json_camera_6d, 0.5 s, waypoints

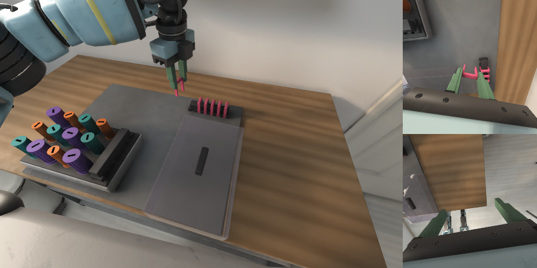R 331 -21 196, 0 61 79, 98 16 -12, 110. L -66 -155 477, 0 61 79, 56 -66 51, 33. Base. Head 11 52. Camera 1225, 0 -62 -79
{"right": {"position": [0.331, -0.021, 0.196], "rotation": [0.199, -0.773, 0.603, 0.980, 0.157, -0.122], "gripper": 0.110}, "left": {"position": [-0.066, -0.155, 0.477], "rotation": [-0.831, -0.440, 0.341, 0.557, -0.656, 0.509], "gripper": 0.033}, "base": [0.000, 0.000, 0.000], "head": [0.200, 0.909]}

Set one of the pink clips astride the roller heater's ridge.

{"right": {"position": [0.330, -0.021, 0.196], "rotation": [0.199, -0.773, 0.603, 0.980, 0.157, -0.122], "gripper": 0.110}, "left": {"position": [-0.157, -0.065, 0.406], "rotation": [-0.382, -0.723, 0.575, 0.924, -0.298, 0.239], "gripper": 0.000}, "base": [0.000, 0.000, 0.000], "head": [0.199, 0.908]}
